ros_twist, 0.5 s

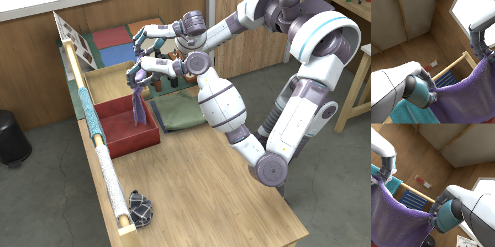R 661 -181 464, 61 -15 -78, 75 -20 63, 0, tips 23 51 151, 31 72 154, 6 69 153. L 725 17 463, 58 -22 -78, -73 29 -62, 0, tips 23 -55 150, 30 -76 153, 6 -74 152. Base. Camera 868 1005 1221, -22 -67 -71, -94 35 -4

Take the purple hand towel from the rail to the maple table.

right_twist: {linear: {x: -0.023, y: 0.100, z: -0.142}, angular: {x: 0.05, y: 0.12, z: -0.32}}
right_gripper: {position: 0.000}
right_thumb: {thumb_x: 0.000, thumb_y: 0.000, thumb_z: 0.000}
right_index: {index_x: 0.000, index_y: 0.000, index_z: 0.000}
right_middle: {middle_x: 0.000, middle_y: 0.000, middle_z: 0.000}
left_twist: {linear: {x: 0.036, y: 0.073, z: -0.142}, angular: {x: 0.05, y: 0.12, z: -0.31}}
left_gripper: {position: 0.000}
left_thumb: {thumb_x: 0.000, thumb_y: 0.000, thumb_z: 0.000}
left_index: {index_x: 0.000, index_y: 0.000, index_z: 0.000}
left_middle: {middle_x: 0.000, middle_y: 0.000, middle_z: 0.000}
cmd_vel: {linear: {x: 0.000, y: 0.000}, angular: {z: 0.000}}
